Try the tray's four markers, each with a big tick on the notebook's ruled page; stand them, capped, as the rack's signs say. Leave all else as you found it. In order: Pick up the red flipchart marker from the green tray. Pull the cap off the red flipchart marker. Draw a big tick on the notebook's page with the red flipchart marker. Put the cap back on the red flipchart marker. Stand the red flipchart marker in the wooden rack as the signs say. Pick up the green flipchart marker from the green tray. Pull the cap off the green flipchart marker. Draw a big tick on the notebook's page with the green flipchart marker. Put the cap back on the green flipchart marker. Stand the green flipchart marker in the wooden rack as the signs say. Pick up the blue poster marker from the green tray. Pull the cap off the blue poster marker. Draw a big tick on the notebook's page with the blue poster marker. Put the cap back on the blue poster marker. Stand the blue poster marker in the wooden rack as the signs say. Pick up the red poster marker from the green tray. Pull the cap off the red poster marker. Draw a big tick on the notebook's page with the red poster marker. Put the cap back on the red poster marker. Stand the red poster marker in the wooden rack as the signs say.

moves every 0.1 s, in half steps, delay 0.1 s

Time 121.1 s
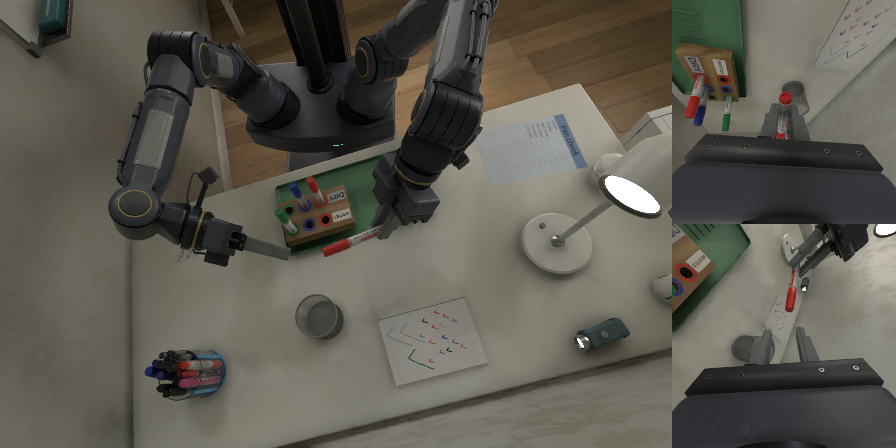C568 R455641285585549482540417462034e408614374 L494648295456584468532482407015e540611389

R508498474519518474500 L486470448493536499500
R509496484519520474500 L490478458494528497500
R514496494520520475500 L492482468497520497500
R514494500515514481500 L495488485499510499500
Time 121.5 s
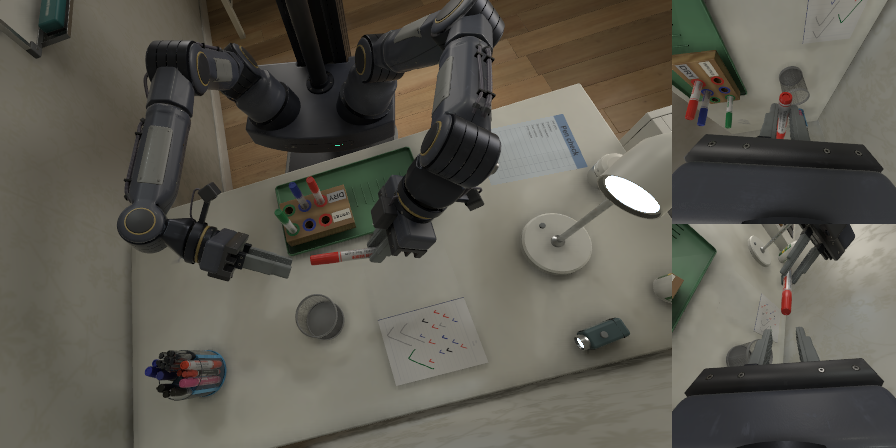C568 R458641281590536476518418446034e407614374 L491643285450584476511479403015e534619372

R510496501511510486500
hold
R500498503501502499500
hold
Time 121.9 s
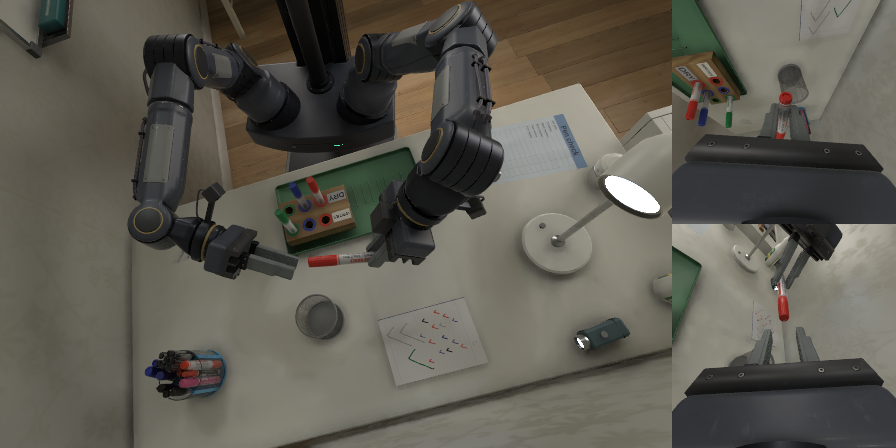C568 R459641281591531473510420441034e407613375 L491642285450584477509478403015e533620371

hold
R517496505499502504500
R538496509497502506500
R550498508499502504500e531498508
R547502506e531502502
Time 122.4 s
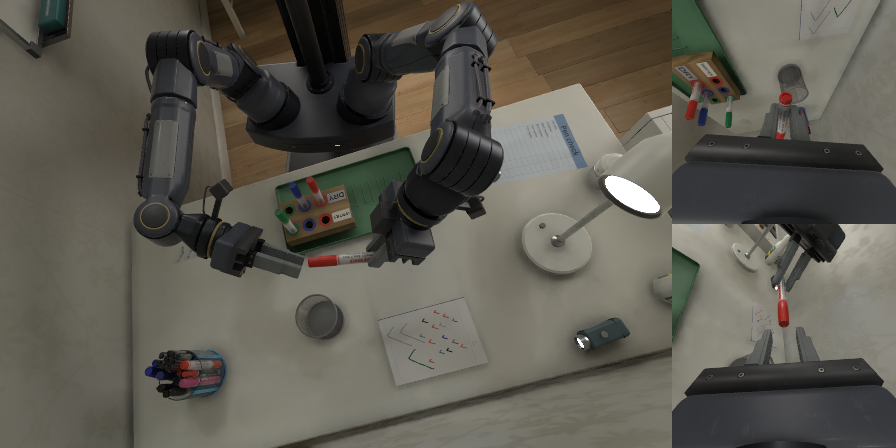C568 R465640282590533472511420441034e411612377 L491642285450584477510478403015e533620371

R544502506
R537500505
R519500504
hold
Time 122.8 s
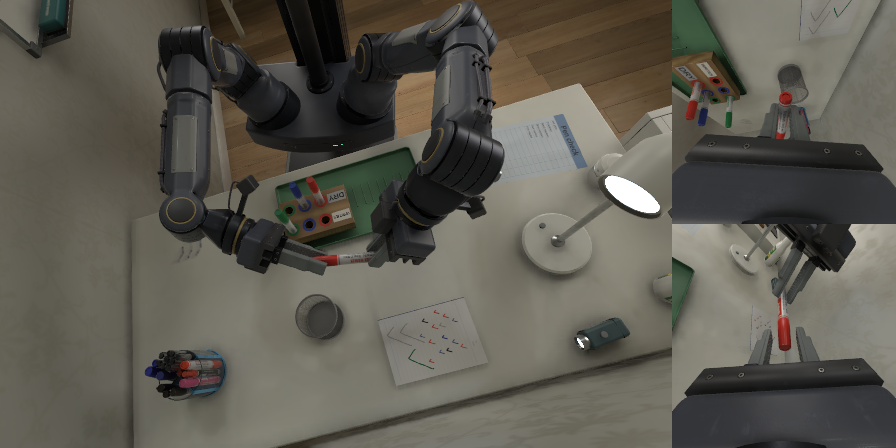C568 R474641282590534472512420441034e415613377 L491642285450584477510478403015e533620371

R499498501
R499498501500500500466
hold
hold
hold
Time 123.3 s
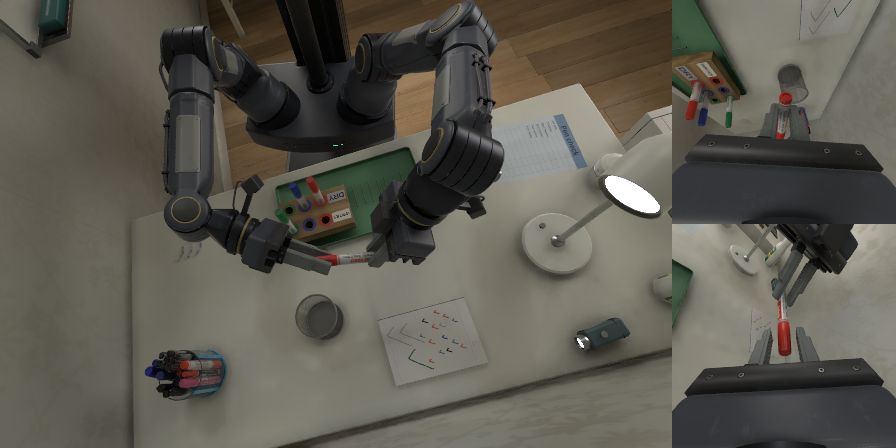C568 R474641282590534472512420441028e415613377 L491642285450584477510478403015e533620371

hold
hold
R497498503 L500498503
R484496502 L514500502
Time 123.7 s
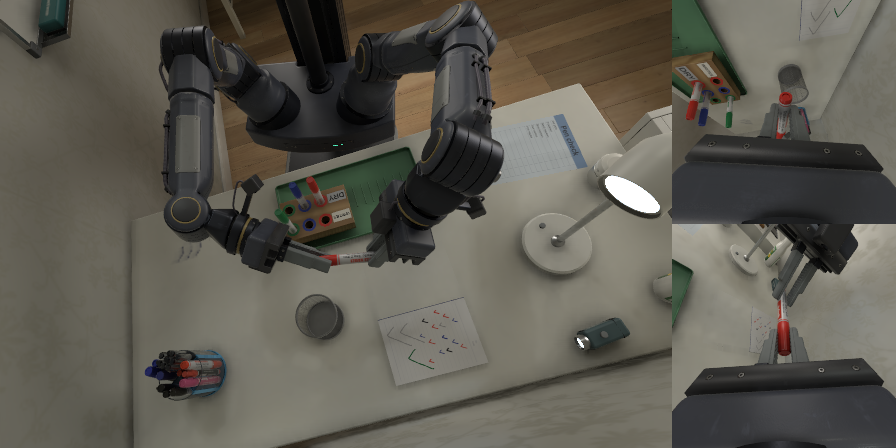C568 R474641282590534472512420441016e415613377 L491642285450584477509479403015e533620371

R469496501 L530502503
R460500501496498504500 L547504503
R475502509492494509500 L540502504497502500500
R498510514485490516500 L534506496491506492500
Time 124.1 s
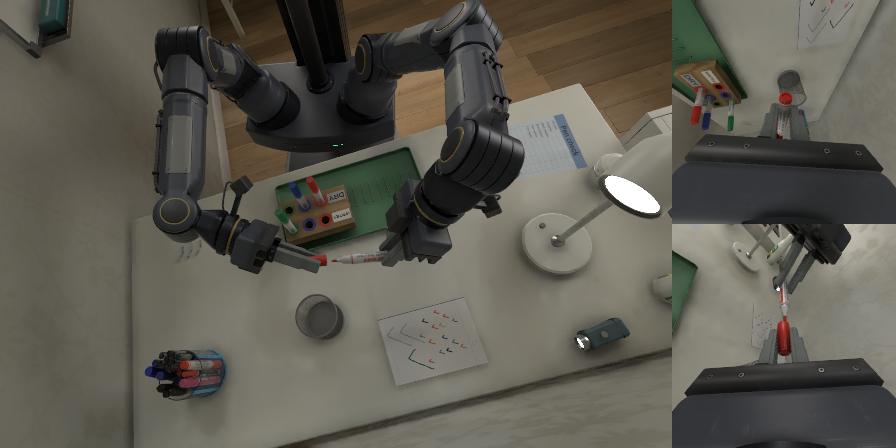C568 R469641283589536472515419444016e412612377 L499643285450583476509478403015e536620373

R516520518479486522500 L526512486485512486500
R527524515477484525500 L518514478481516479500
R529522513478484526500 L511514474477518475500
R527522512478484526500 L506512473474520475500
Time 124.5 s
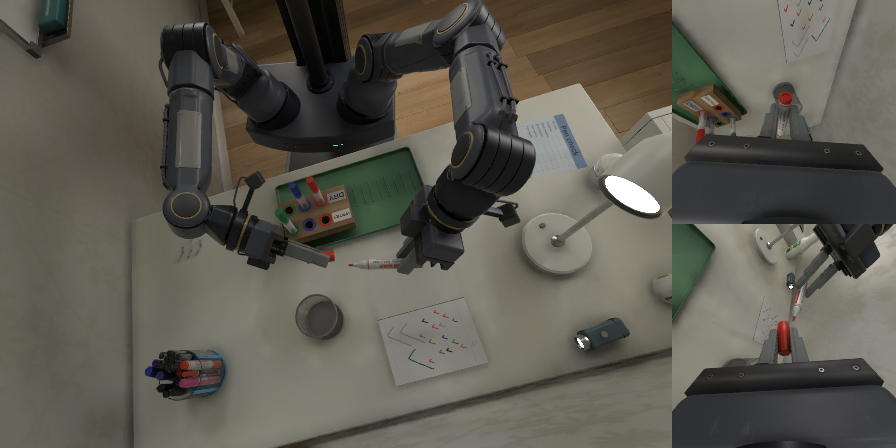C568 R473646285584548475536416460016e416612378 L503646280459586470494465407015e536621372

R529522510477486525500 L508510474475518477500
R527520509477486525500 L509510476475518477500
R526520511477484525500e537510505 L506510476475518477500
R526522511478484526500e537510505 L508512474475520477500
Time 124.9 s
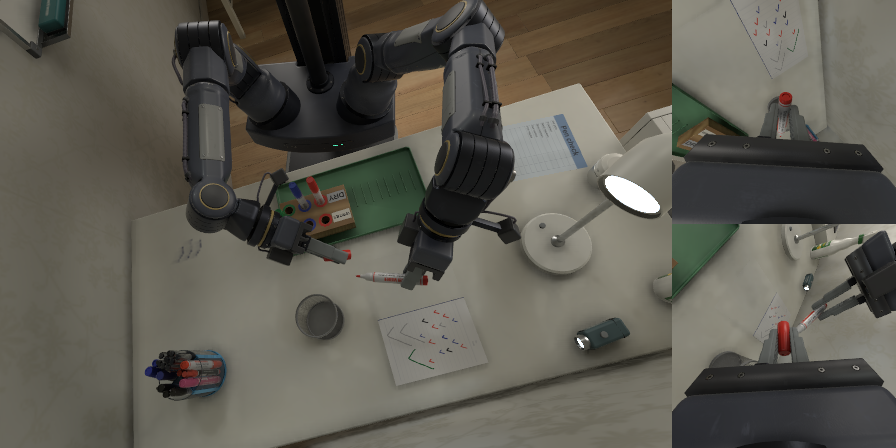C568 R479651287577559476555419479016e423613379 L505649275469586459474451417015e536620373

R524520509478484526500e531508508 L508512474475520477500
R522518512477486525500e529504510 L506508476475518477500
R523520516477484525500e532502516 L505508474474518475500
R520520516477486525500e530500517 L506508476474518475500
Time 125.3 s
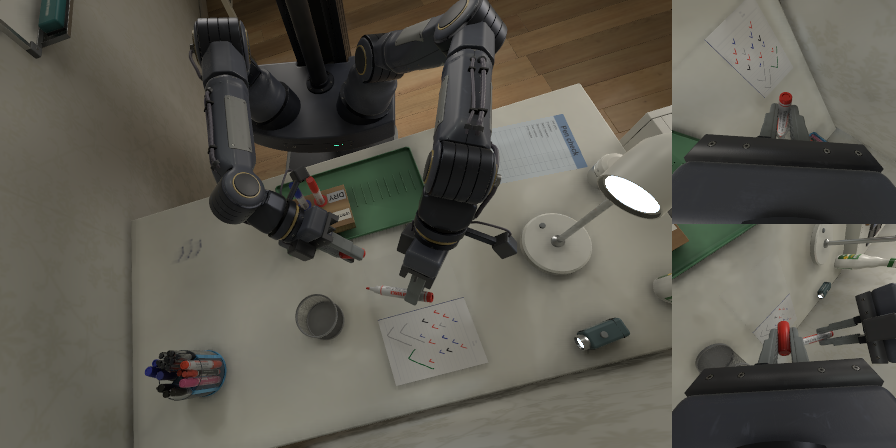C568 R485656289568568473571430500016e430614382 L507652268477582447453443432015e537620374

R520520516478486526500 L506508476475518477500
R519520521478486526500 L505508474475518477500
R518518522478484526500 L505508474475520477500
R518518525477484525500 L505508474475520477500
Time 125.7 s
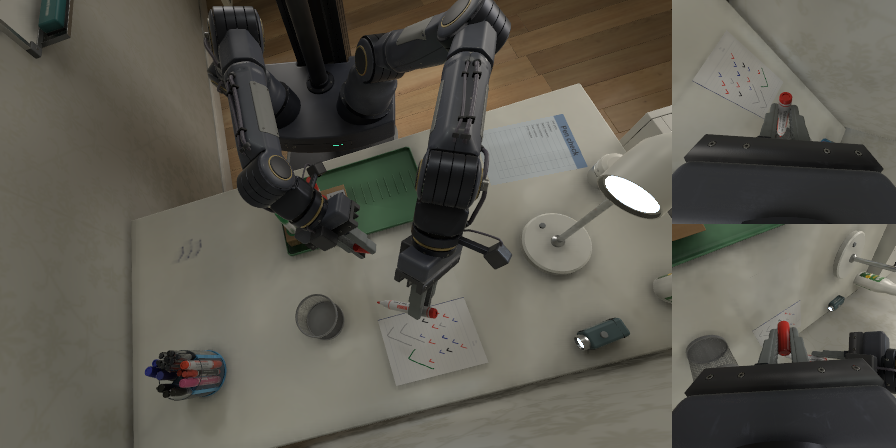C568 R490660293557576468582446519016e436613388 L509654263483575436435442451015e539620376

R518520525477484525500 L505510474475518477500
R516520526478486523500 L503512473477518478500
R518522525478486526500 L502516472477518478500
R516526521480486525500 L501522470477518478500
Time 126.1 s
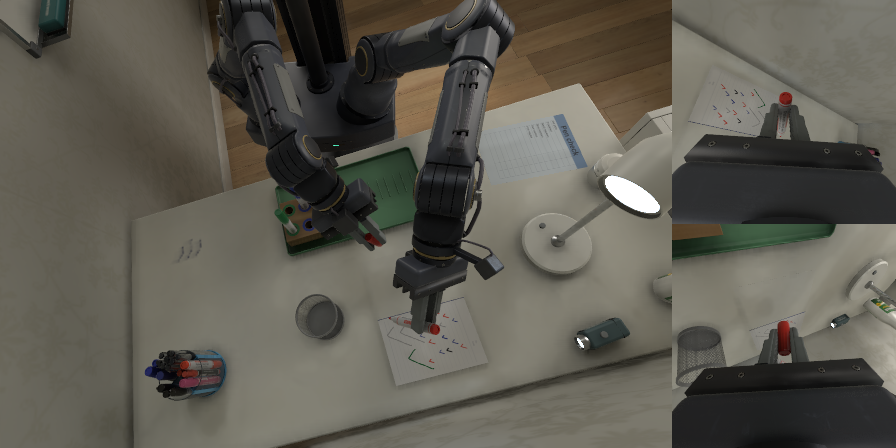C568 R494665298546580461587467536016e442612396 L510657256485565425420448471015e541622375

R516532515478486523500 L499530469477518478500
R516542507479486522500 L495540468478516479500
R516550498481486523500e538524509 L493548466480514481500
R514558485482488522500e540534499 L492544471484512485500
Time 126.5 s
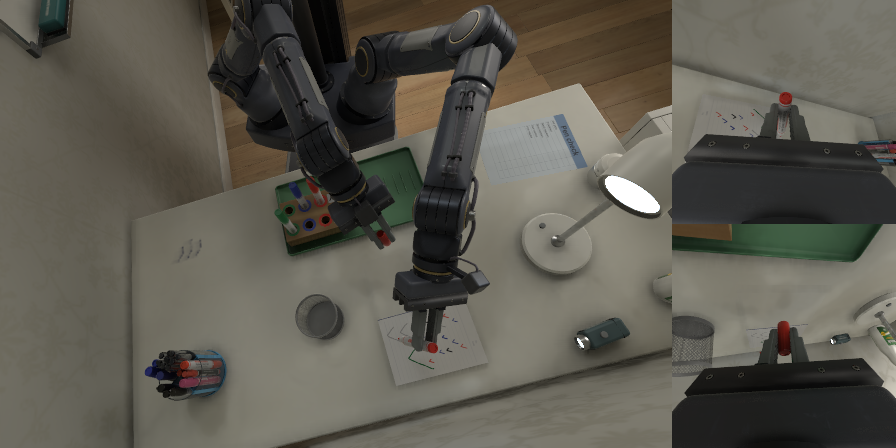C568 R498674300537581453586489549016e449615400 L509666249485555418410458489015e542626371

R512564476481488520500e538540489 L492536479487510488500
R508556477483490515500 L495518490493506493500
R505544483488492513500
R503522491493496507500
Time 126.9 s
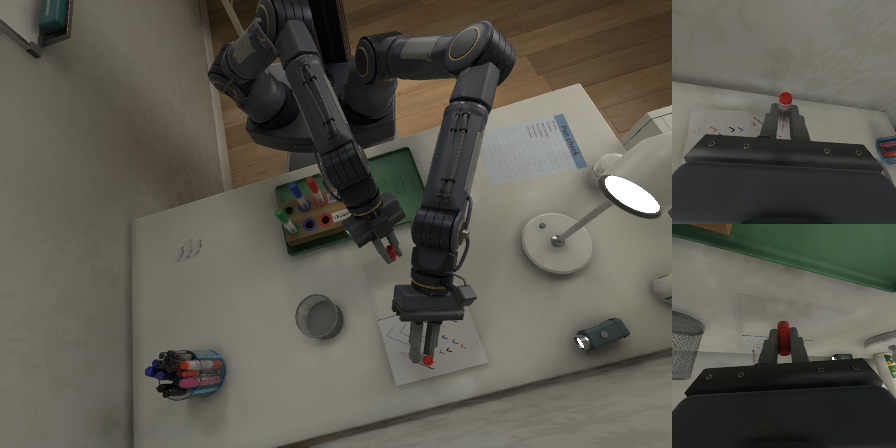C568 R500687295530579447583506556016e455622398 L509671245483551415407463496015e542629369

hold
hold
R499510501 L499504501
R499522501 L499512501
R499524501 L497514500
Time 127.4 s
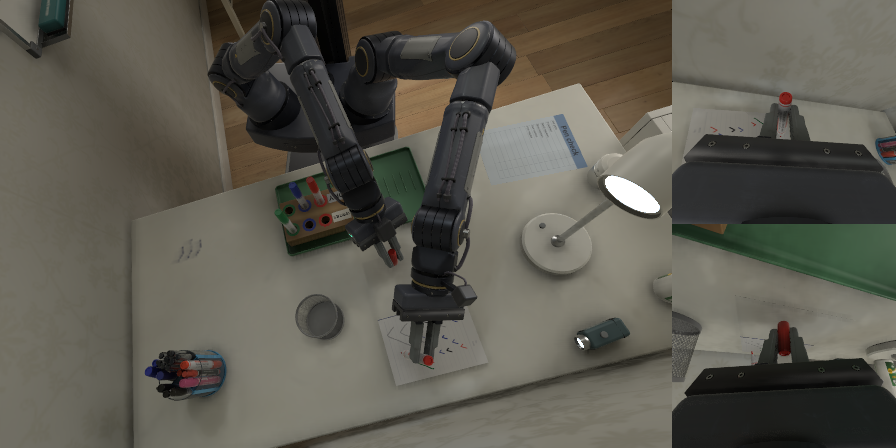C568 R500689294530579446582507556016e456623397 L509672245484551415407463496015e542629369

R499516501 L497510500
R497508503 L493504496
L490502490
L487502488
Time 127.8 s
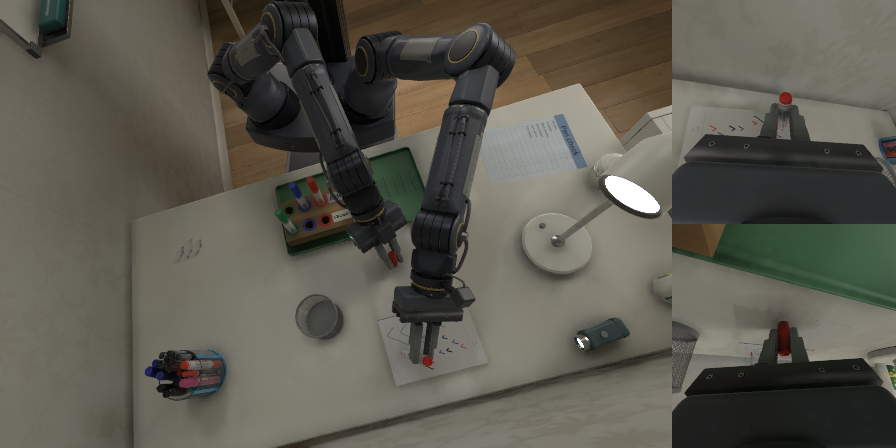C568 R500691294530578445582507556016e456623397 L508674245483551415407463496015e541630367

L487502488
L487502485
L488502486
L490500490
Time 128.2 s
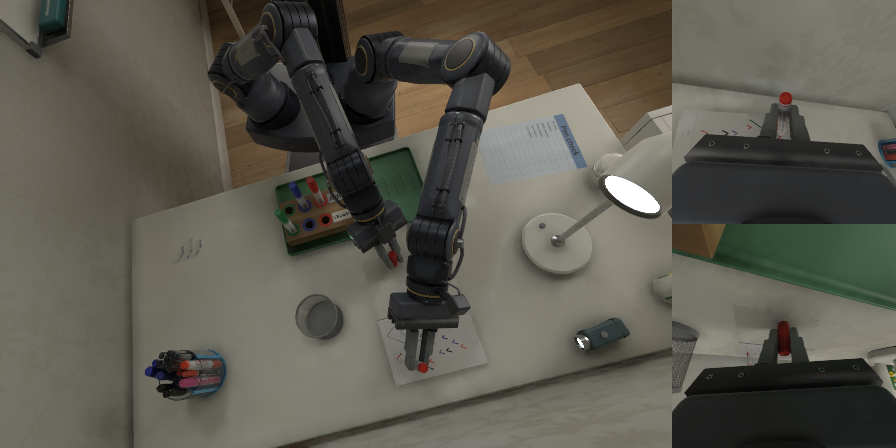C568 R500691294530578445582507556016e456623397 L506674242483551415407463496015e539632365

L496500496
L507500496
L517500494
L524500492
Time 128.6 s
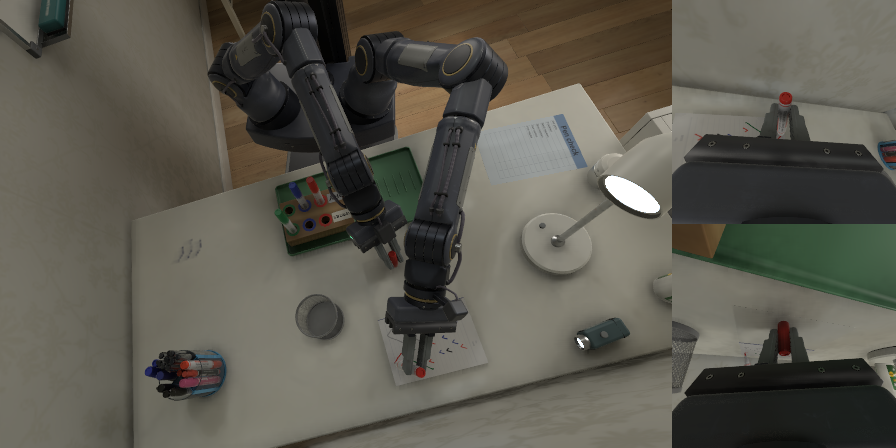C568 R500691294530578445582507556016e456623397 L506674240483551415407462496015e540634364

L524500492
L525500494
L524500492
L524500492
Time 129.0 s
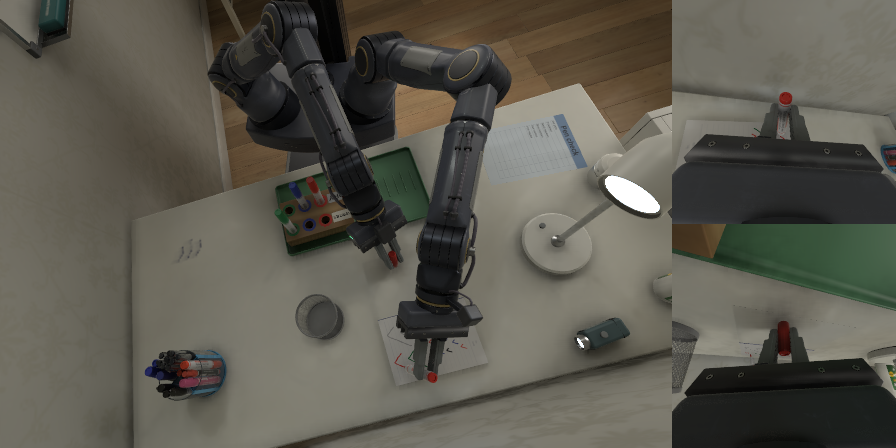C568 R500691294530578445582507556016e456623397 L511674238483550415408462496015e542637363

L524500492
L525500491
L521500492
L514500497
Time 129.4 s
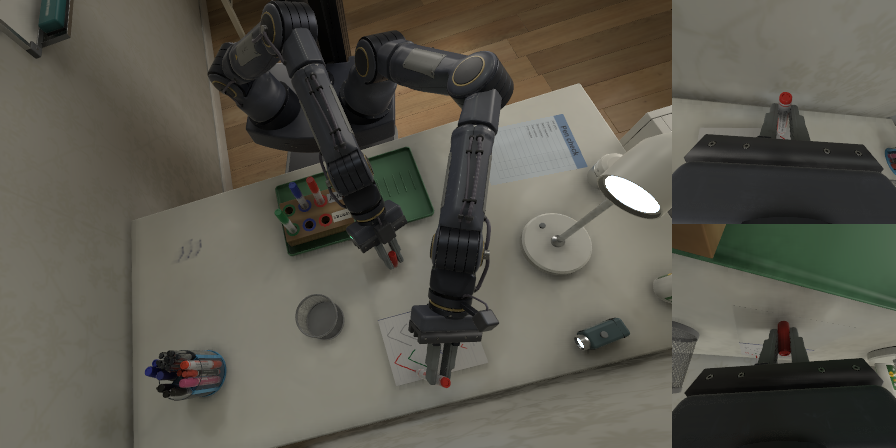C568 R500691294530578445582507556016e456623397 L516674236483551415408462496015e544640362

hold
L503492506503498500500
R497506503 L502480510504496501500
R496496507504502498500 L502460518506494505500e502484510
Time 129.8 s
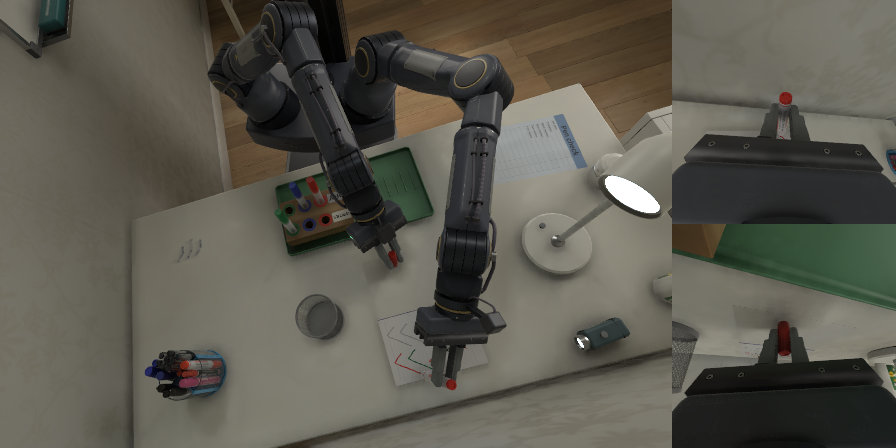C568 R500691294530578446582507556016e456623397 L518674237483552416408462495015e544639363

R493480513507502496500 L502444527510492510500
R489450520508506491500 L504432537516488515500
R487426526511508486500 L500432544519486518500
R482412527516512480500 L499442545519484521500
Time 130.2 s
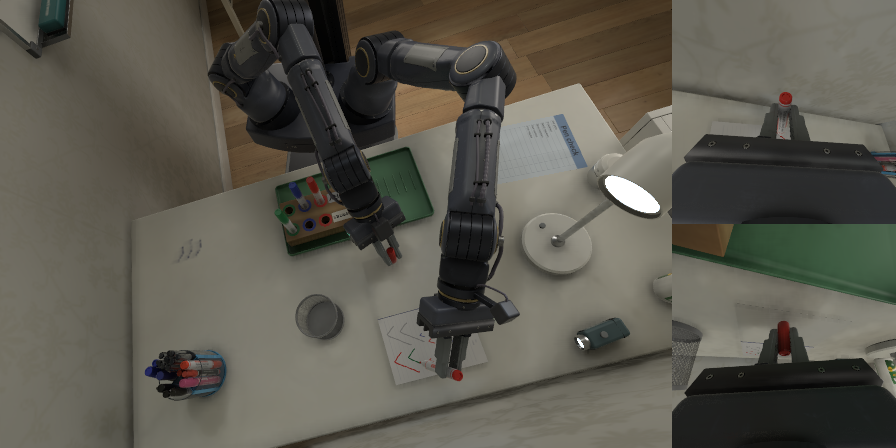C568 R499685297532579449584501554016e452618399 L519662242485558420412455484015e543632367

R480414525522514477500e465466508 L496462540520484522500
R479428513523514475500 L495476537522484521500
R480448503522514474500 L494486536520484519500
R481466493522516474500 L493490534520484519500
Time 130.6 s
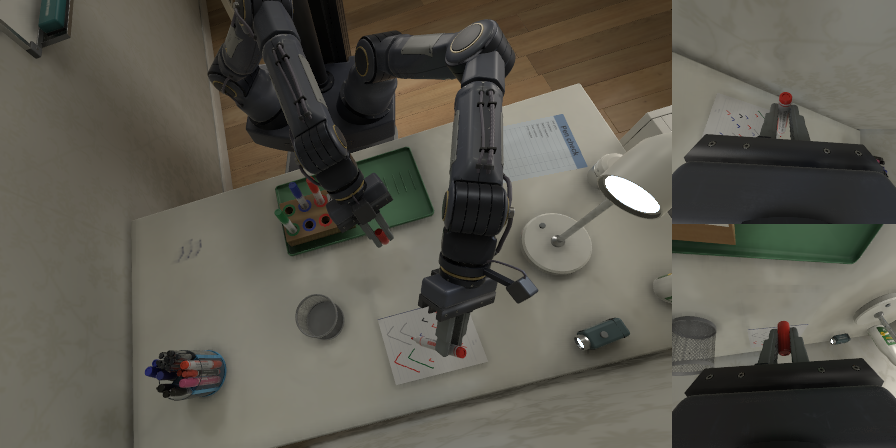C568 R495669301541580457587478543016e444611399 L518654251484567428423446466015e541627370

R481474488522516474500 L491490533522484521500
R480478486523516475500 L494490533520484519500
R481476488522514474500 L493492534520484519500
R483478489522514474500 L491490533520484519500
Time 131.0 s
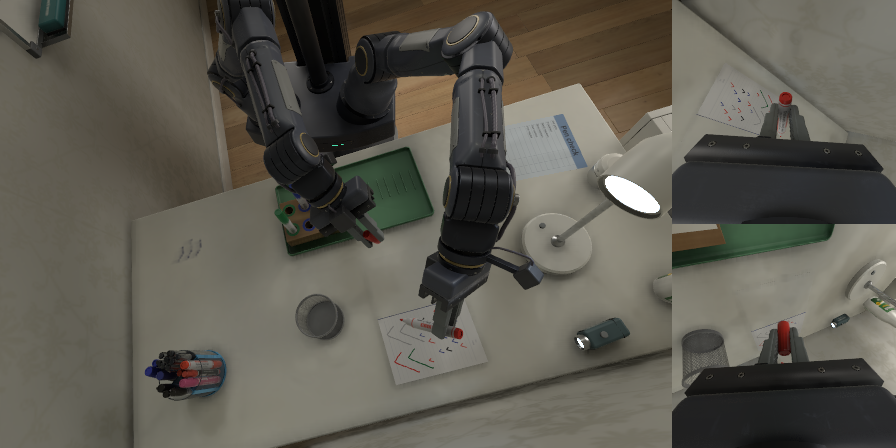C568 R491663298552578465585455526016e437611393 L517653258482575437437442449015e540625371

R481478488523516472500 L491490533520484519500
R483478486523516472500 L491490533520484519500
R483476486522516474500 L494490533522484521500
R481478488523516475500 L491490533522484521500
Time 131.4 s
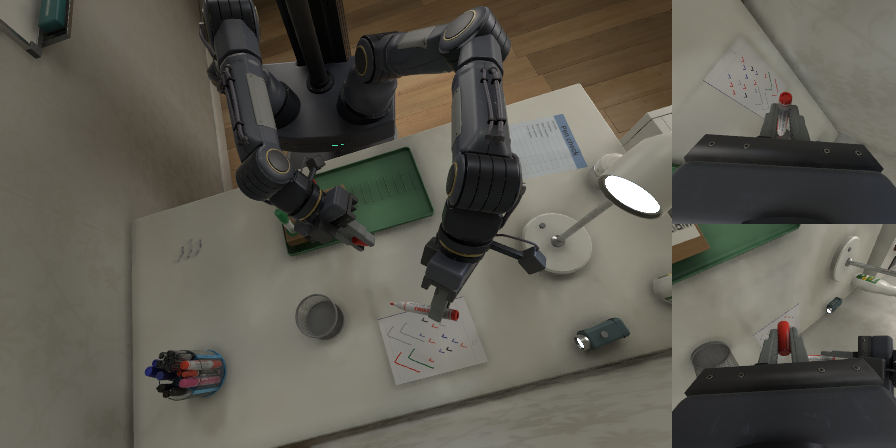C568 R488658295564572471576435507016e431611387 L515651265477581446453443433015e539623371

R481478488522514474500 L491490533520484519500
R483476486522514474500 L490488534520484519500
R483474486522516474500e481508479 L490488534522484521500
R483476486522516474500e484508482 L490490531520484519500
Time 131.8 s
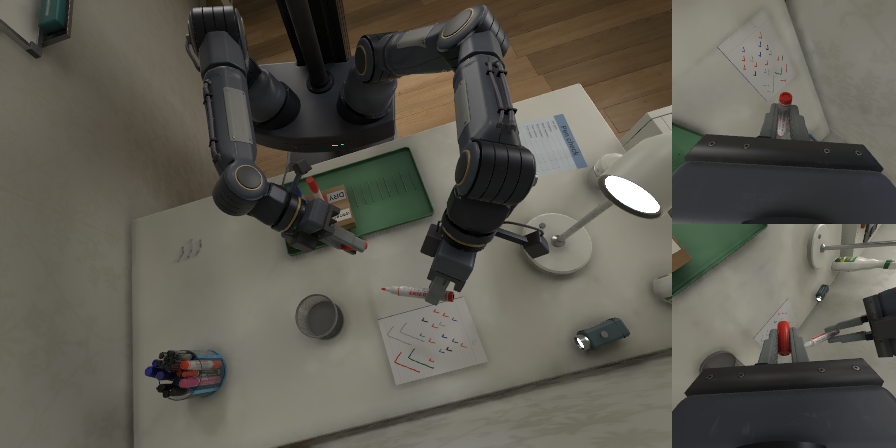C568 R484654292574563475562423487016e426612383 L514649271471585456471449419015e538623372

R481476485522516474500 L491490533520484519500
R480476486522516474500 L490488534520484519500
R480476486522516474500 L490488534522484521500
R481476485522516474500 L490488534520484519500
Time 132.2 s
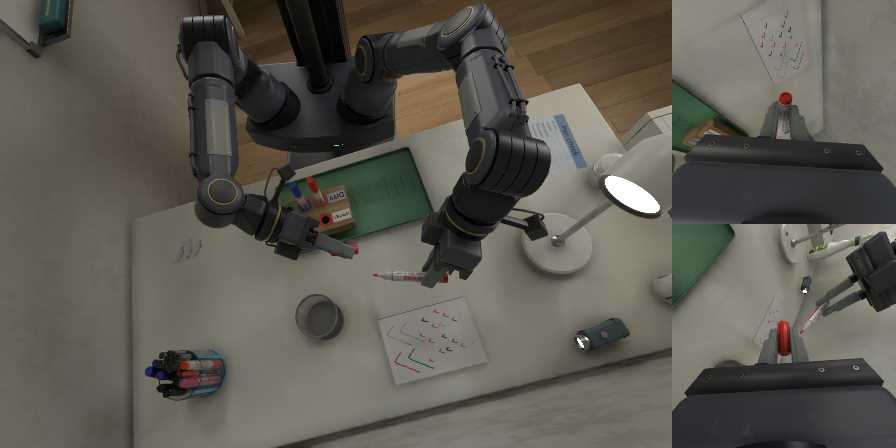C568 R480649288582552475543416467016e421612380 L512647278463586466489459410015e538622372

R480474484522514474500 L488488533520484519500
R478474485522514474500 L480486527518486519500
R478476485520514475500 L472488521515488517500
R483478486518512481500 L465492511513490512500
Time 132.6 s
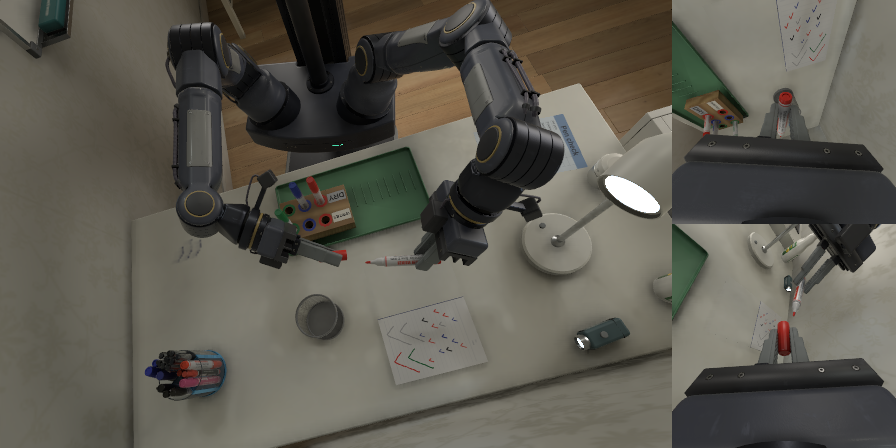C568 R476644284588540474522417449016e416613378 L509645284454584473504472404015e539622374

R487484490514510485500 L461494504510494510500
R491492495 L473496502506496505500
hold
hold
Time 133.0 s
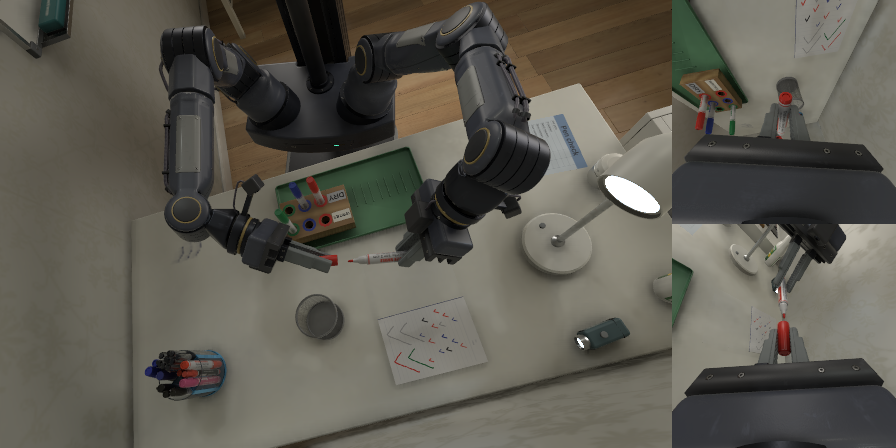C568 R474641282590534471512420441016e415613377 L503644285450583476510479403015e538622372

L499498501
hold
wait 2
R499500504 L497500503
hold
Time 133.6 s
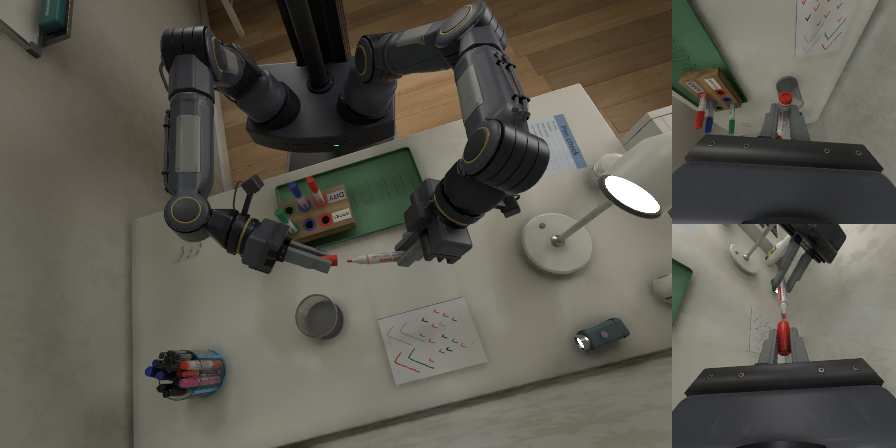C568 R474641282589534471512420441016e415613377 L503644285450583476510478403015e538622372

hold
hold
L489496503499502499500
L477496504500504497500
L470496502
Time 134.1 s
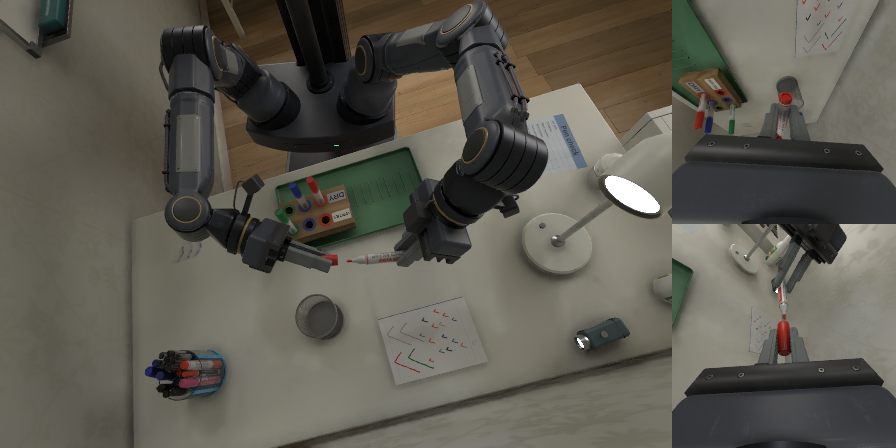C568 R474641282589534471512420441016e415613377 L501644285450583476509478403015e537622372

L468496502
L466494501
L465494500
L462496500
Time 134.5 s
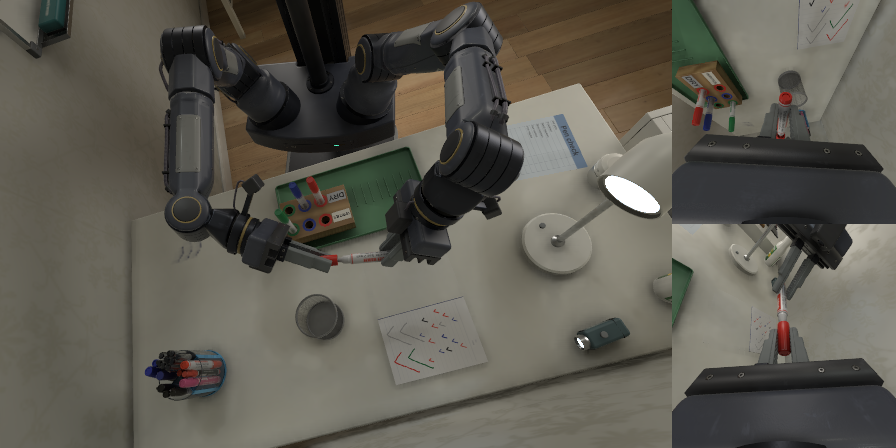C568 R474641282589534471512420441016e415613377 L495643285450584477508478403015e534621371

L463496501
L465494500
L460494501499502501500
R513498507500498497500 L465494502
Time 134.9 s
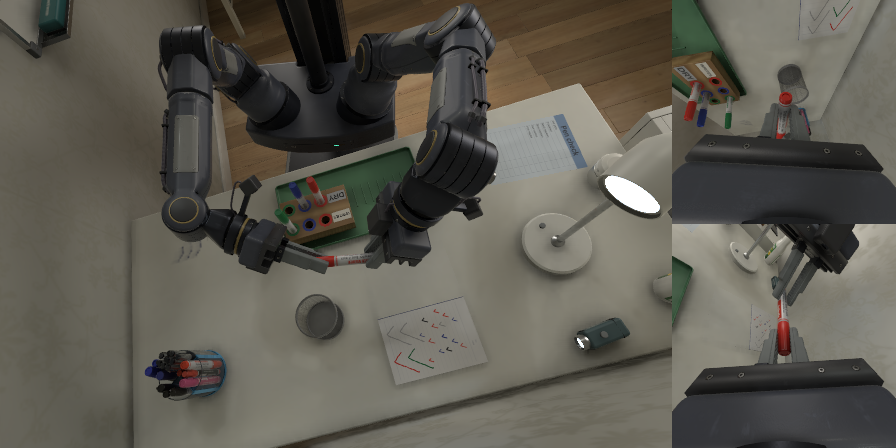C568 R472641282589535470512420441016e414613377 L489643284452585477509478403015e531620370

L475496504
L490498505
L504500504e513512495
L511500505
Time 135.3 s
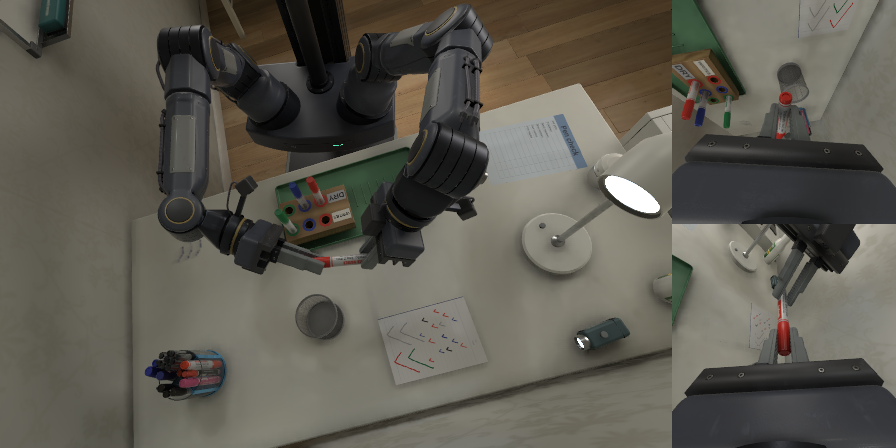C568 R472641282589534471511420441016e414613377 L489642284452584477508478403015e532621370

R513498504 L516502504
L510500504
hold
hold
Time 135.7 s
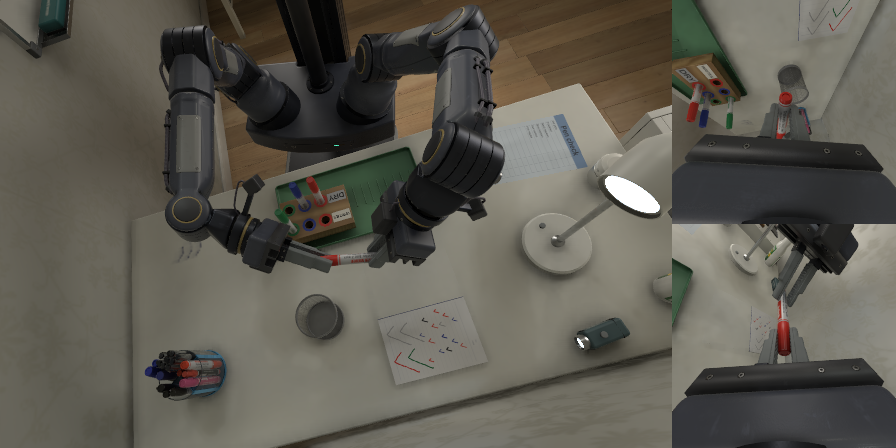C568 R474641282589534471512420441016e415613377 L492643285450584477508478403015e534621371

L500500503500500500514
hold
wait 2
L500498503
hold
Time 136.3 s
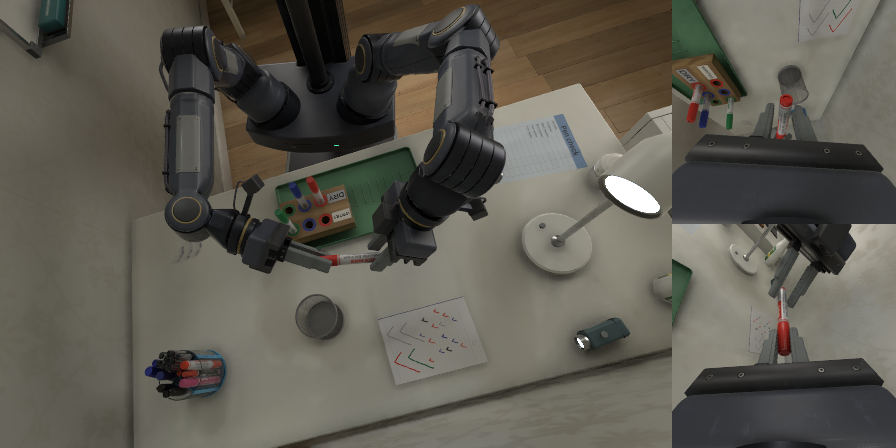C568 R474641282590534471511420441016e414613377 L492643285450584477508478403029e534621371

R494498503 L503498503
R473496502 L524500504
R453494503499498501500 L551504507500500500531
R452496513493492510500 L574506518500494500500
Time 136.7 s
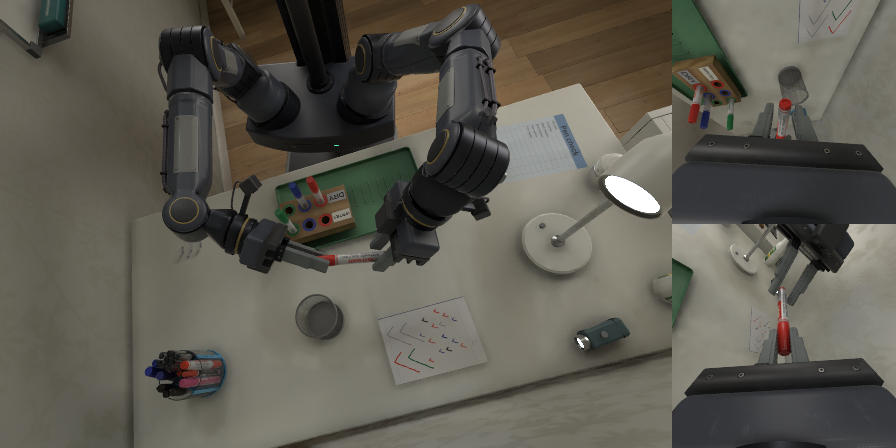C568 R470641282590534471511420441016e412612377 L496643285450584477508478403029e537622372

R467500524485484519500 L582508530501488501500
R484502529481480523500e509498505 L559506548503476503500
R497504527480480525500 L523504560506468503500
R504504525480480525500 L499500565506464503500
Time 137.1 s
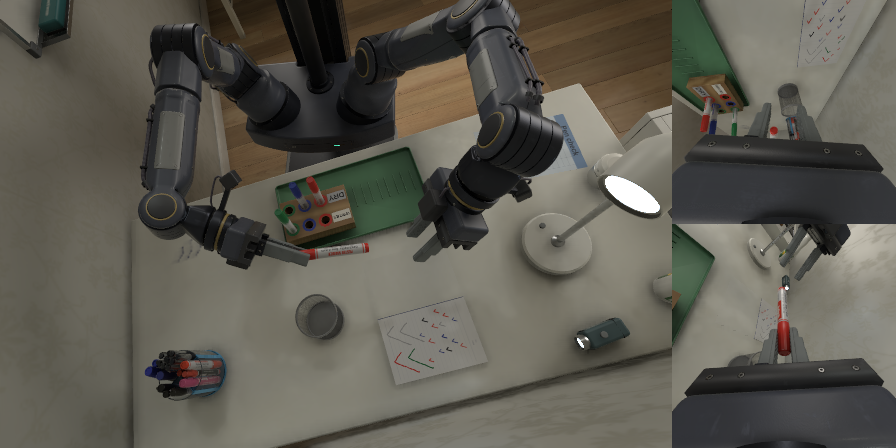C568 R465641287587543478529417453016e412611379 L510645292452583472522480404051e545615387

R502506521481482523500 L495502564506462503500
R503506520482482525500 L495502564506462503500
R502506521481480526500 L495502564506464503500
R502504521480480525500 L495502564506464503500
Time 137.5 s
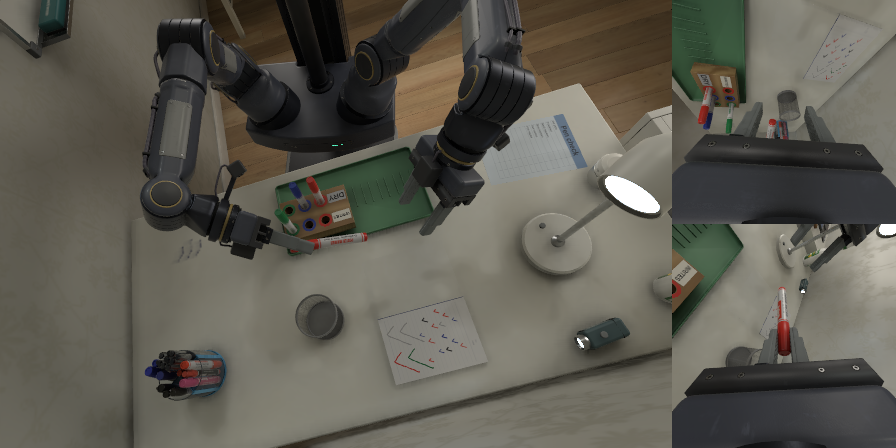C568 R466643291581556483550419470016e415611380 L509646306460584463548485414060e541604408

R502504521481480523500 L495504564506464503500
R502504521481480523500 L495502564506464503500
R501504523480480525500 L493502565506462503500
R498504523480480525500 L495502564506464503500
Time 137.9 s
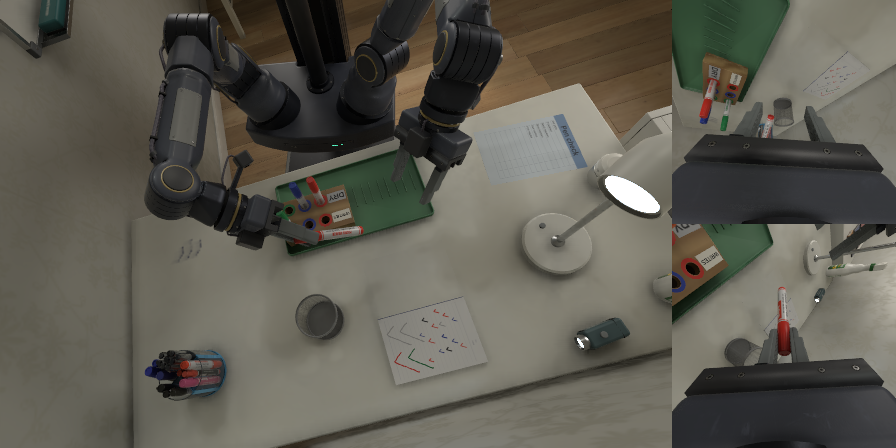C568 R466644295572568485567427491016e418609383 L508647319469584456570489430060e527596426

R498504526481480526500 L495502564506464503500
R498504528481480526500 L496500554504470501500e431490553
R497504530480480525500 L497500538504480501500e450496535
R495504531480480525500 L499500521
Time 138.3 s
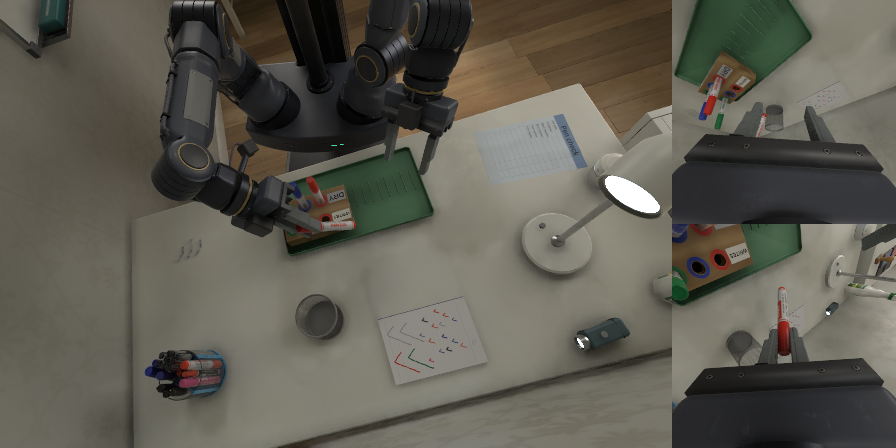C568 R466645300560578484580441513016e421607388 L508648331479586453585492449060e512593438

R495502531481482523500 L499498507500498500500
R495502534480480525500
R494502536481480526500
R494504538482482525500e517484546
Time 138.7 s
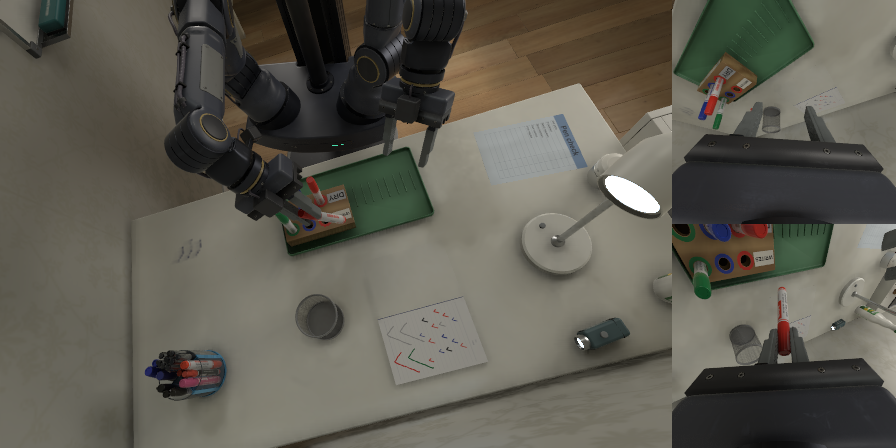C568 R465646307548585480586460533016e424603397 L508648333480586453587493451060e511593438

R494502538481480523500
R494504538481480526500
R494506533484482526500
R499516524491482527500
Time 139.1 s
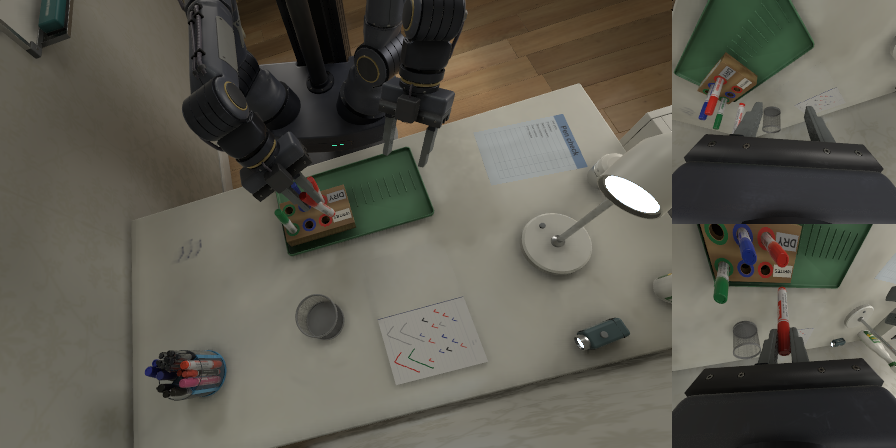C568 R464647315534590474585482549016e426599408 L508648333480586453587493451060e511593438

R505528510502484527500
R508538497511488527500
R508538488516492524500
R508534488515494519500
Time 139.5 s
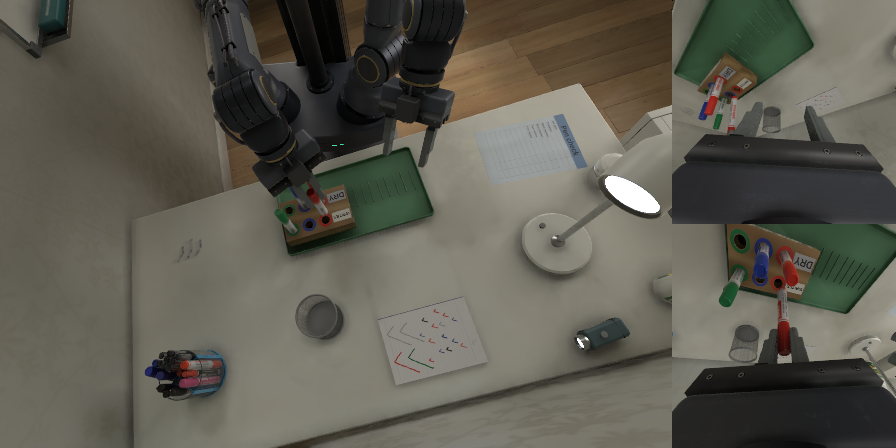C568 R465654316518596479581497558016e434605401 L508648333480586453587493451060e511593438

R505526491512496514500
R503512497
R500504500501500501500
hold
